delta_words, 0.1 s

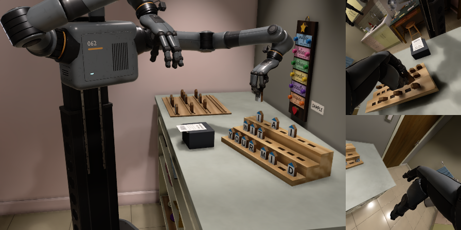R -25 160 1036, 0 100 0, 63 0 -78, 96, tips 17 -13 122, 29 106 123, 6 107 125, -18 107 121. L 360 350 1433, 1 100 2, 84 -2 54, 7, tips 16 -35 123, 24 -58 124, 6 -58 124, -14 -43 56. Base. Camera 1400, 0 30 95, 100 1 0

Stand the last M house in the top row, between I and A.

R right 0 tipaway 0t500500500 L right 12 down 19 near 39 tipaway 2 cw 5 tipright 2 close 7t503477491i499512495m500512494r500501500
